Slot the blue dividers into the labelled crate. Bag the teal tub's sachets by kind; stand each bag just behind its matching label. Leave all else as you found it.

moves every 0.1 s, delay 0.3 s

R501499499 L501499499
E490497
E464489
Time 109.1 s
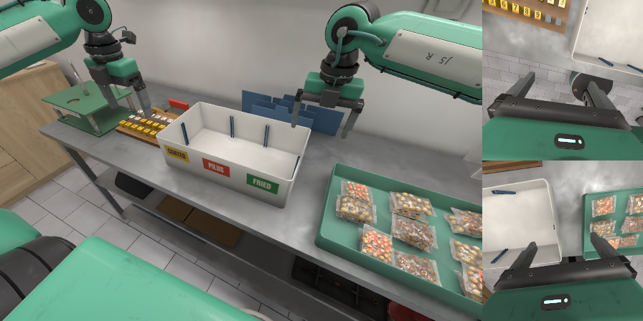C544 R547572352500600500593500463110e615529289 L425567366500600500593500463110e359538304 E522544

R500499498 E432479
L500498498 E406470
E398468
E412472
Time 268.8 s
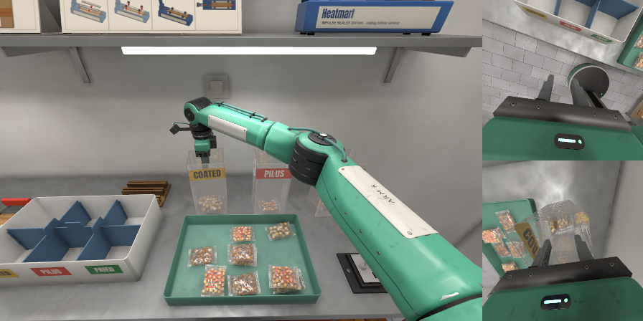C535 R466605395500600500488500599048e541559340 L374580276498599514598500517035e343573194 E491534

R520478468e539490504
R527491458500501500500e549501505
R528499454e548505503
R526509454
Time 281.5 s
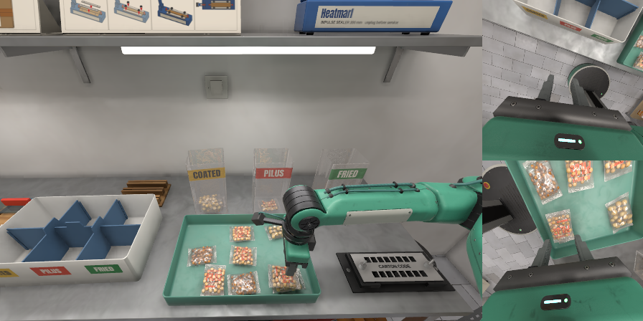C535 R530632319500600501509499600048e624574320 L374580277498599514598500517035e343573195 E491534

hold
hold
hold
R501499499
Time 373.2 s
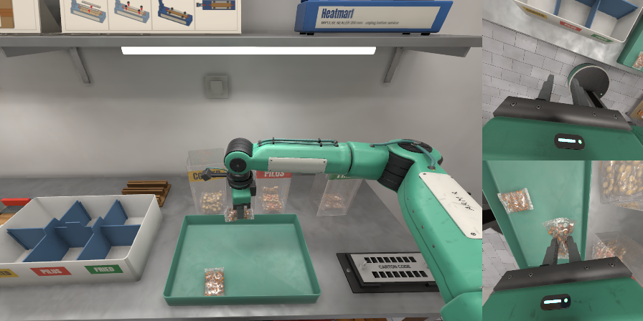C535 R500618353500600500487499599019e590562338 L374580277498599514598500517035e343572194 E491534

R541470517500501500500
R541470517e525485486
R541470517500501499500
R541470517500501499500
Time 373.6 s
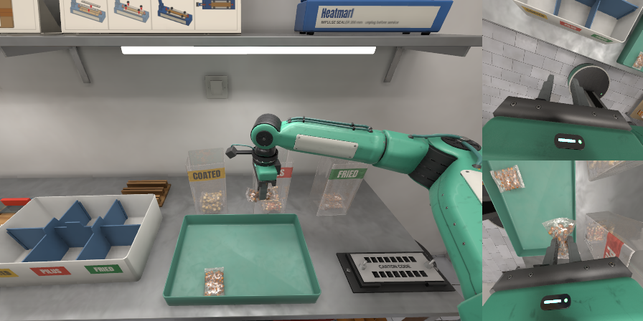C535 R516606361499600500488500599019e604557333 L374580277498599514598500517035e343573194 E491534

R541472517500501500500
R542474518500501500500
R544477519
R546483519500501499500e516494487
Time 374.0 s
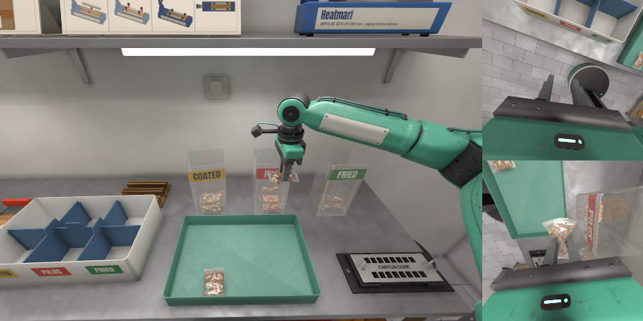C535 R533594369500600500489500599019e614552327 L374581277498599514598500517035e343573194 E491534

R547490520e516497487
R548497520500501500500e514502489
R548500520500502500500e513503489
R549502520e512503489
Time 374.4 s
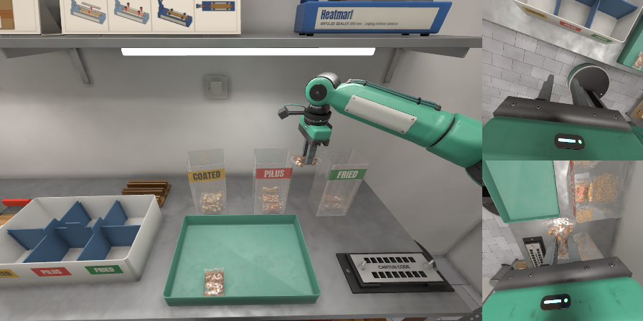C535 R552586378500600500491500600019e622550321 L374581277498599514598500517035e343573194 E491534

R548501521e508502493
R548501520e506503495
R546501519501501499500e505501495
R538501516
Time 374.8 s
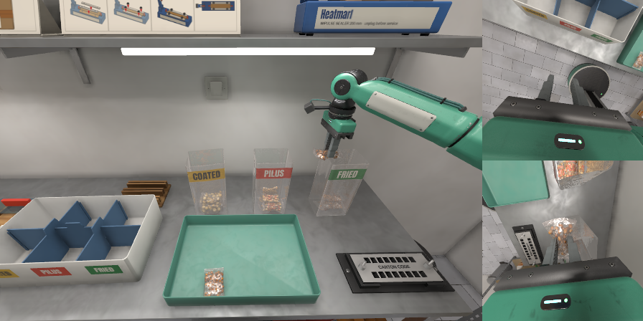C535 R572586387499600499493501600019e628550316 L374581277498599514598500517035e343573194 E491534

R527500512
R515500506
hold
hold
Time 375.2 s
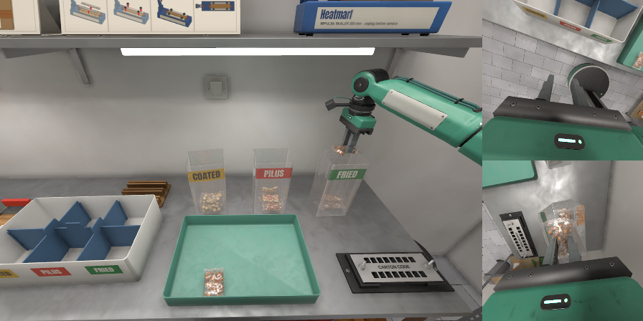C535 R589586395500600500493500600019e630551314 L374581277498599514598500517035e343573194 E491534

hold
hold
hold
hold
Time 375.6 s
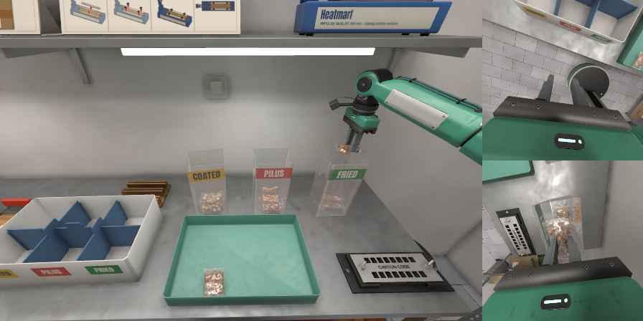C535 R592587397500600500493500600019e631551314 L374581277498599514598500517035e343573194 E491534

R499499498
hold
R500499499
hold
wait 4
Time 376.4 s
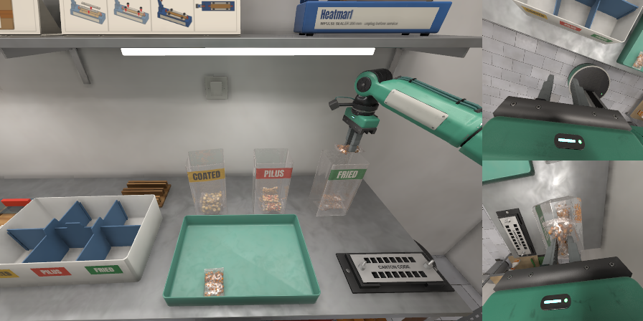C535 R592587397500600500493500600019e631551314 L374581277498599514598500517035e343573194 E491534

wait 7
R500508499
R500517499
R500528499
R501535499
R501538498
R501535498e501510500
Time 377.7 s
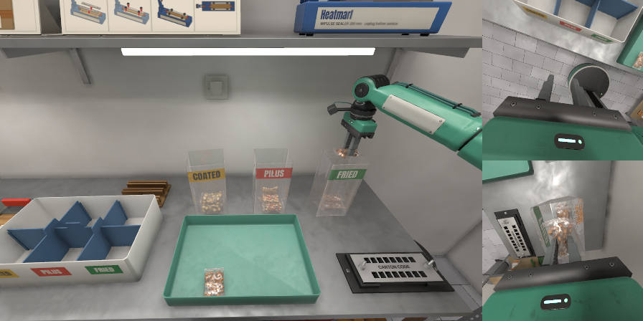C535 R591592397500600500493500600019e631553314 L374581277498599514598500517035e343573194 E491534

R500527499500500501500
R500517499500500501529
R500508499
hold
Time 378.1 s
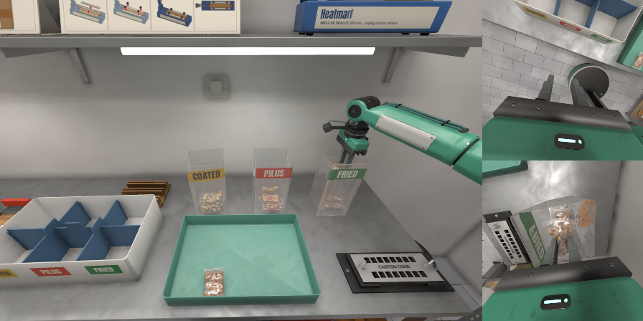C535 R592607396500600500494500600019e632558313 L374580277498599514598500517035e343573194 E491534

hold
hold
hold
R500496499
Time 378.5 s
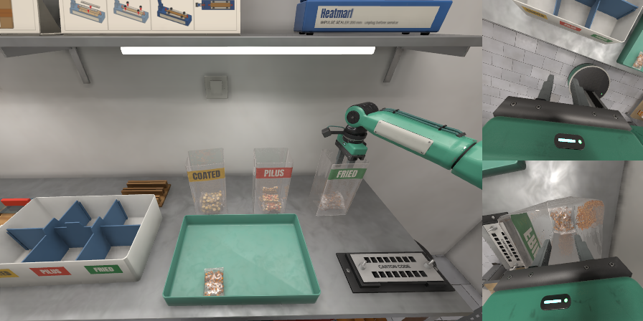C535 R592610397500600500494500600048e633559313 L374580277498599514598500517035e343573194 E491534

R500479499
R500461499
R499452498
R495454496500501500500e495481503
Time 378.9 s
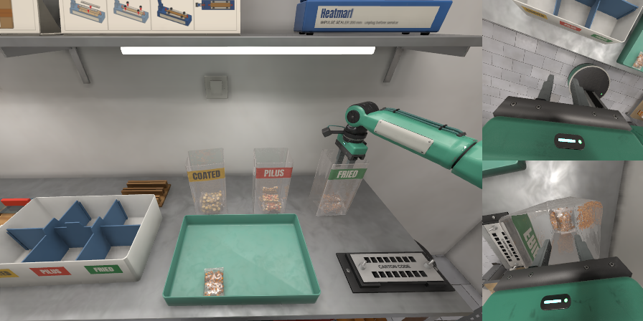C535 R592609397500600500494500600048e633559313 L374580277498599514598500517035e343573194 E491534

R483465488500506500500
R469478478500511500500
R461491471500514499500
R457497469500515500500
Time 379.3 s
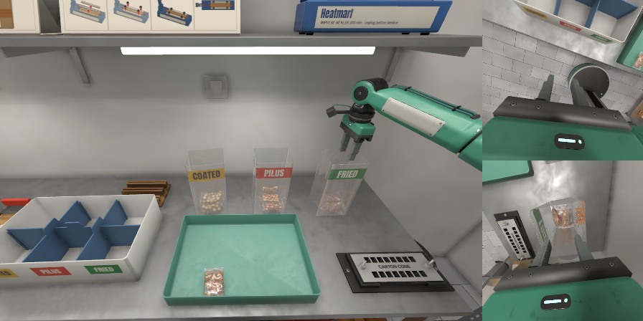C535 R590590396499600500495500600048e632553313 L374580277498599514598500517035e343573194 E491534

R456502468500516501500
R456503468500516501500e495498505
R456506468500515500500e493497507
R455509468500515500500e491500509
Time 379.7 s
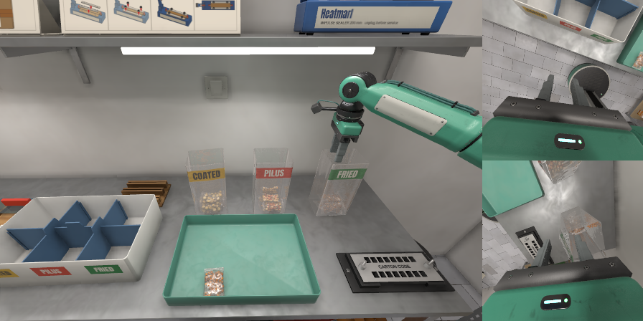C535 R573587384500600500516500599048e632551313 L374580277498599514598500517035e343573194 E491534

R456516469499516501500e490503510
R458519470499516501500
R459521471500515501500
R460522471500515501500
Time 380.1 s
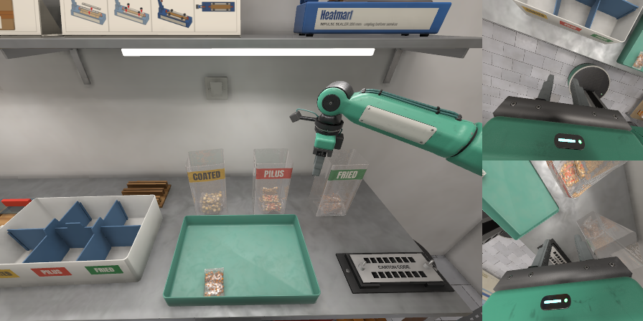C535 R554591370501600501538499593048e629551316 L374581277498599514598500517035e343573194 E491534

R460523471500515501500
R460523471500515501500
R460522471500515501500e475506518
R461522471500515500500e471504519
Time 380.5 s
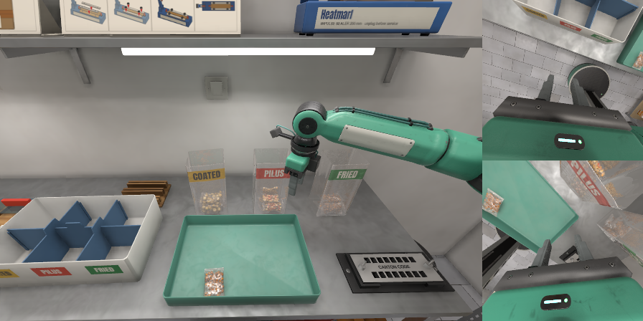C535 R537600358500600500558499581048e623553321 L374581277498599514598500517035e343573194 E491534

R461522471500515500500e470507519
R460522471500515501500e466511519
R460522471500516501500e465509518
R461522471500515501500 Le499501501
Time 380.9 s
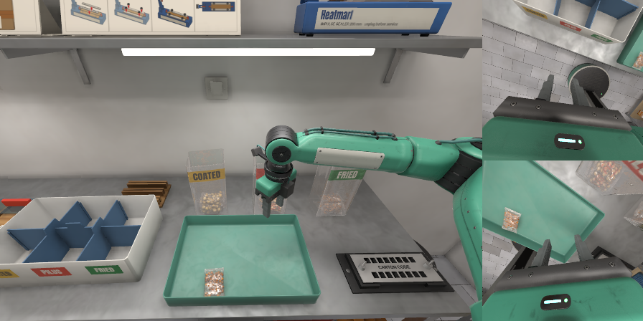C535 R520610345501600501575499567048e613556328 L374581277498599514598500517035e343573194 E491534

R461522471500515501500
R460521471500515501500
R461523471500515501500
R462521472500515501500
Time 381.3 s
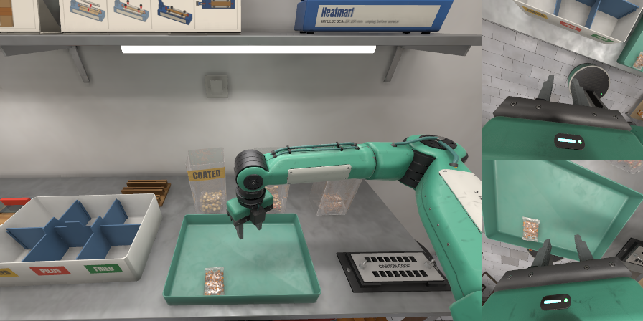C535 R503619333501600501588499548048e597559336 L374580277498599514598500517035e343573194 E491534

R467518476500513501500
R473515480500510501500
R484509487500506501500
R493504493
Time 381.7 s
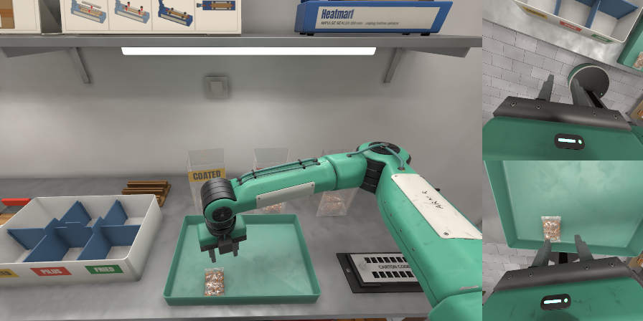C535 R486629321500600500596499527048e578566341 L374581277498599514598500517035e343573194 E491534

hold
R500500499500500500500
hold
hold
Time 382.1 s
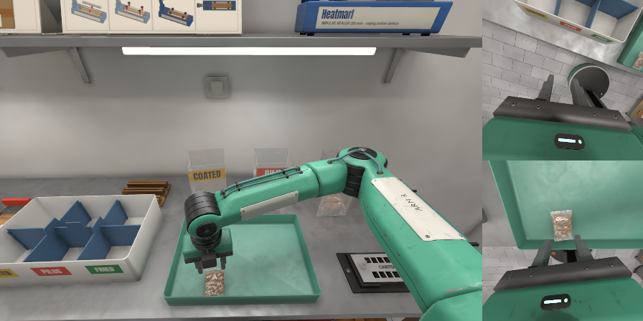C535 R480633316500600500598500520048e569570342 L374581277498599514598500517035e343573194 E491534

hold
hold
R502499499
R503499499
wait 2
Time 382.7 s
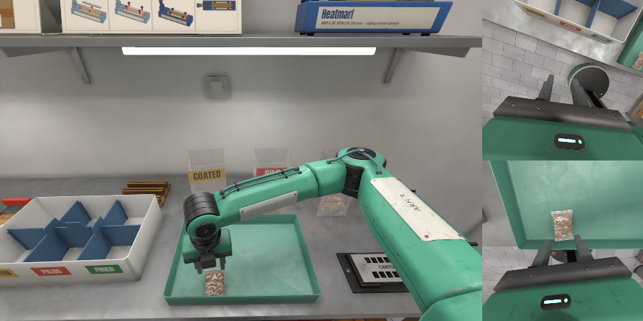C535 R479633316500600500598500520048e568570342 L374581277498599514598500517035e343573194 E491534

hold
R502517501500505500500
R503535501500509500500
R503541500500507500500
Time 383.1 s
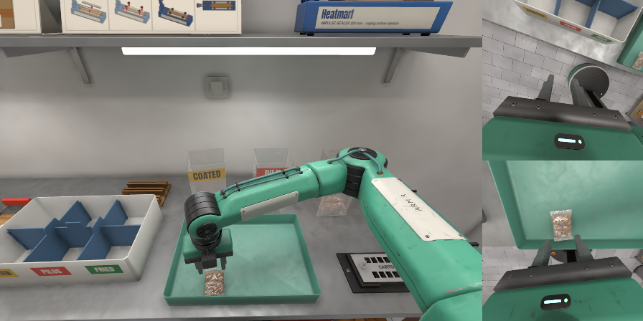C535 R480633316500600500598500520048e569570342 L374581277498599514598500517035e343573194 E491534

R502537500e499519497
R501533499e498516497
R501528499e498515497
R501517499
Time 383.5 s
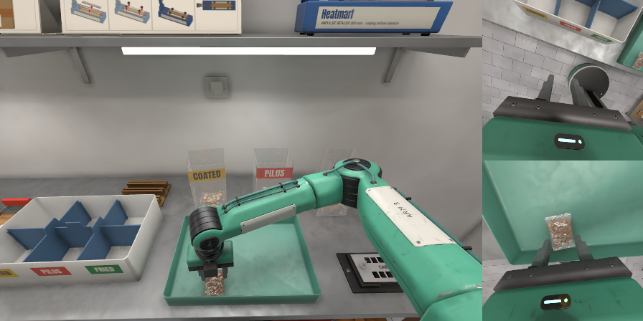C535 R481647317501600500599499511048e569577341 L374581277498599514598500517035e343573194 E491534

hold
hold
R501500499500500500490
R501500499500500500490
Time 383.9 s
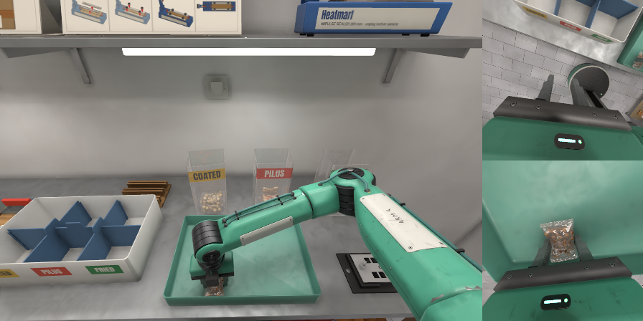C535 R481657317500600500599500511048e568583340 L374581277498599514598500517035e343573194 E491534

R501500499500500500490
R501499499500500500490
R501499499500500500490
R501499499500500501490
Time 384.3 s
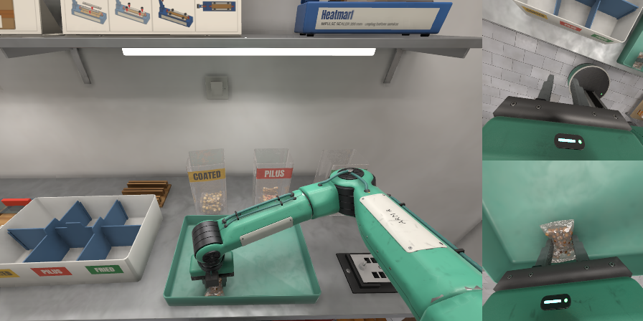C535 R481657317500600500599499511038e568584340 L374581277498599514598500517035e343573194 E491534

hold
R501500500500500500500
hold
hold
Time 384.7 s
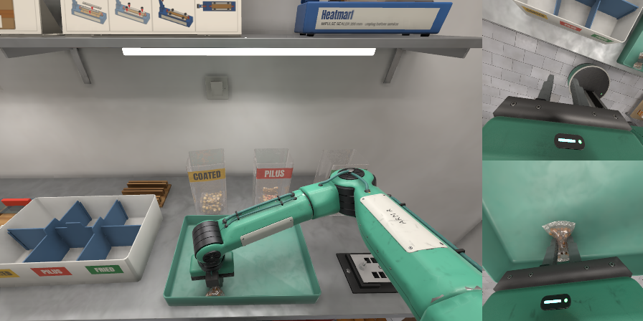C535 R481657317500600500599500511020e569584340 L374581277498599514598500517035e343573194 E491534

hold
hold
R501497499
R501485499
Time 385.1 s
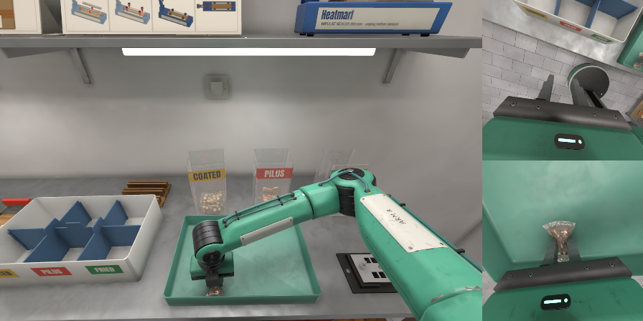C535 R481657317500600500599500511019e569584340 L374581277498599514598500517035e343573194 E491534

R502472500
R507463504500498500500
R515462509500495500500e515475502
R526464516500490500500e529472500
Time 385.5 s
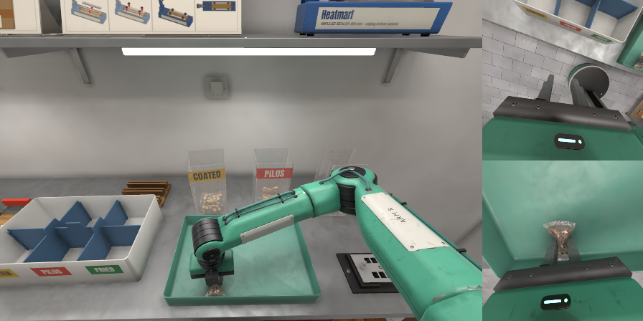C535 R481653317500600500599500511019e569583340 L374581277498599514598500517035e343573194 E491534

R535468522500486500500
R539470526500484500500
R540471526500484500500
R540471526500484499500
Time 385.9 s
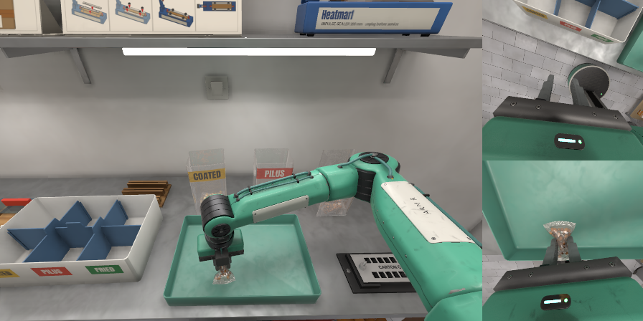C535 R488638322500600500598500522019e577572341 L374581277498599514598500517035e343573194 E491534

R539470526500485499500
R539471526500485499500
R540471526500484500500e534484483
R540471526500484500500e533484482
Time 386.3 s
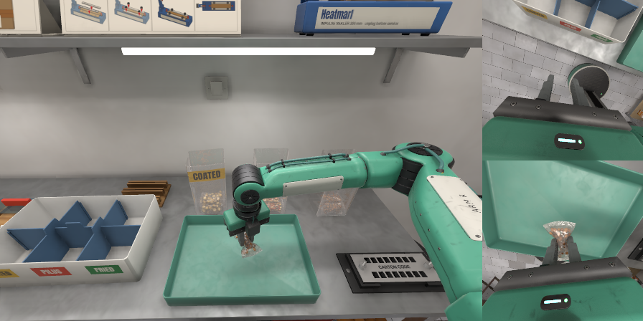C535 R504625334500600500590500544019e595564337 L374581277498599514598500517035e343573194 E491534

R540470526500485499500
R540471526500485499500
R540471526500484500500
R539471526500484500500
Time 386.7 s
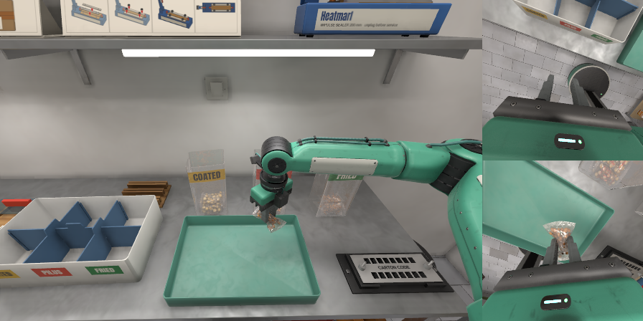C535 R521614346500600500577500564019e611557330 L374581277498599514598500517035e343573194 E491534

R540471526500484499500
R540471526500484499500
R540471526500484500500e513489487
R540473526500484500500
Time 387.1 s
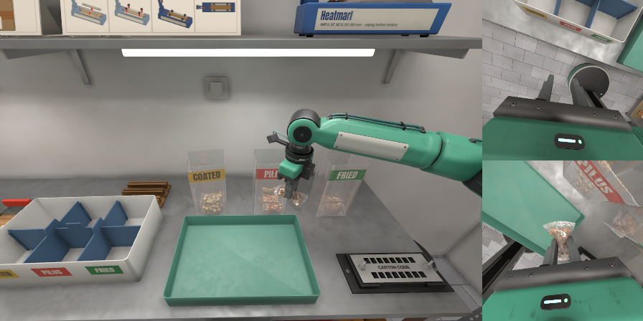C535 R537601358499600500560501580019e622554322 L374581277498599514598500517035e343573194 E491534

R541476527501484499500
R543483529501484499500
R545491530500484500500
R546497530500484500500
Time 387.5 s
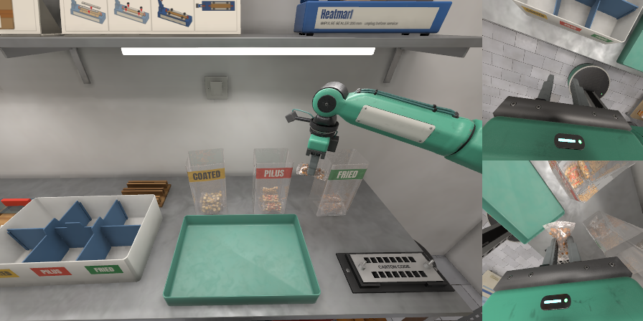C535 R554589370499600500539501592019e628549316 L374581277498599514598500517035e343573194 E491534

R546501530500484499500e503501497
R546502530501485499500e501500499
R544502529501485499500e499501501
R537502524500487499500e496501504
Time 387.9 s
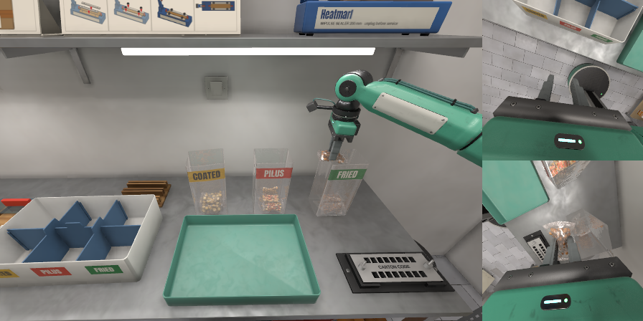C535 R573585383499600499517501599019e631550314 L374581277498599514598500517035e343573194 E491534

R527502518500491500500e496501504
R514501509501495500500e498500502
hold
hold
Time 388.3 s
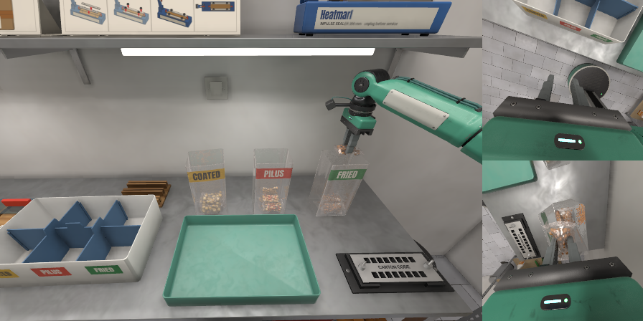C535 R590586395500600499497501600019e631550314 L374581277498599514598500517035e343573194 E491534

R500499499
hold
hold
hold
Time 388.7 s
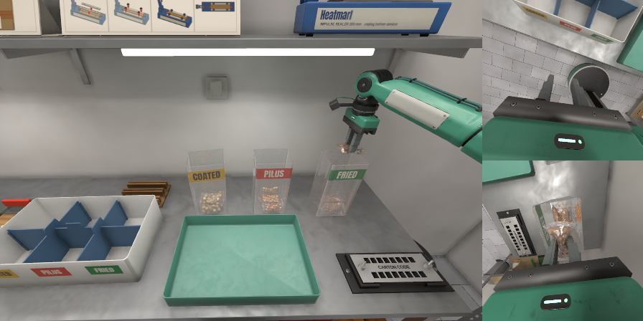C535 R592587397500600500494500600019e631550314 L374581277498599514598500517035e343573194 E491534

R499499499
hold
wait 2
R500507499
R499517500
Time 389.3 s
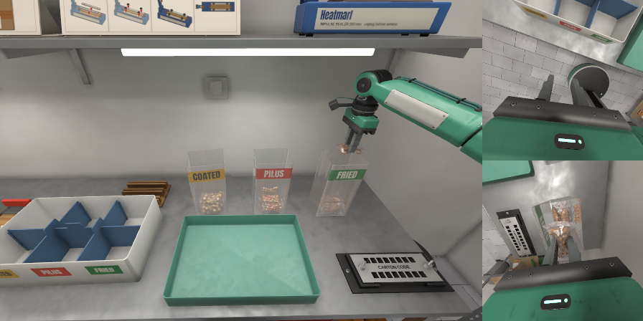C535 R592587397500600500494500600019e631550314 L374581277498599514598500517035e343573194 E491534

R500528500
R500536499
R500538498
R501535498
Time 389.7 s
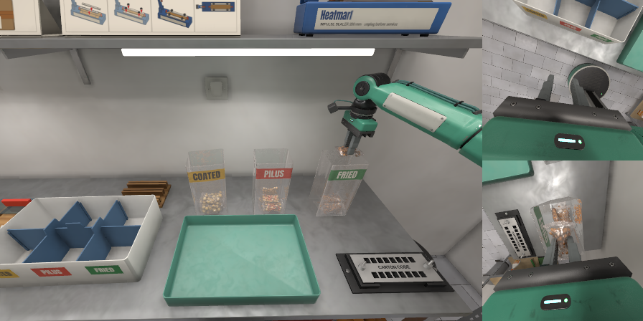C535 R591591397500600500494500600019e631552314 L374581277498599514598500517035e343573194 E491534

R501527499
R500518499500500500529
R499508499e498500502
hold
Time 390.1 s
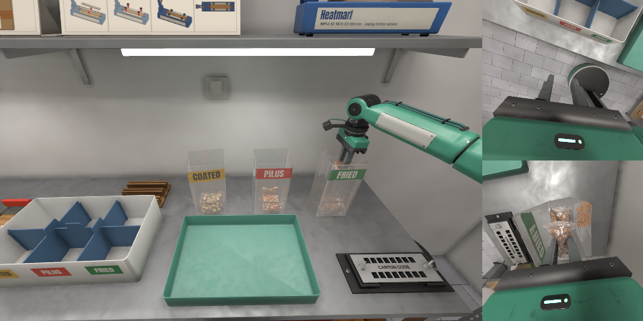C535 R591606397500600500494500600019e632558313 L374581277498599514598500517035e343573194 E491534

R500498499
hold
hold
R501497499
